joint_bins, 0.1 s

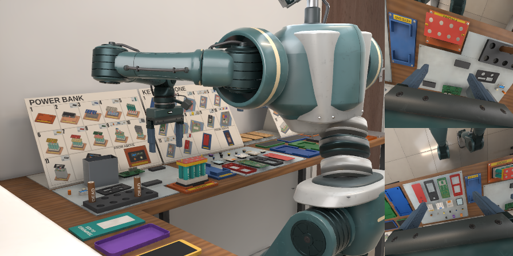R joints 89 43 -75 125 -82 102 -98, 347 -140 216, 0 0 -100, 0 100 0, 110. L joints 94 40 -102 106 91 -80 67, 440 153 113, 0 0 -100, -2 100 0, 94. Torso joints 347. Base. Camera -625 949 402, 75 -64 -17, -65 -76 -2

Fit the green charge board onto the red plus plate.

128 128 128 128 128 128 128 255 125 124 130 109 129 128 114 219 128 128 128 128
